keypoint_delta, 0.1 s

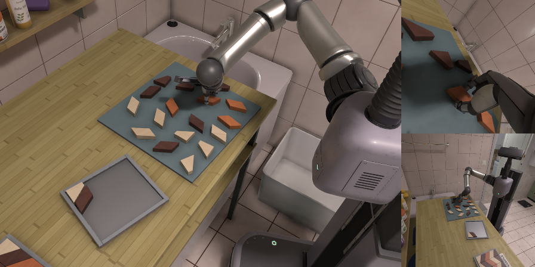R 89 790 855, 0 100 0, 30 0 96, 16, tips 13 18 105, 13 58 106, 6 36 62, -9 34 55. Base. Camera 1618, 6 75 66, 100 -8 0

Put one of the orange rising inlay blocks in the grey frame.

R500495500505500515495500485t500501499i500497499m500500499r500500500
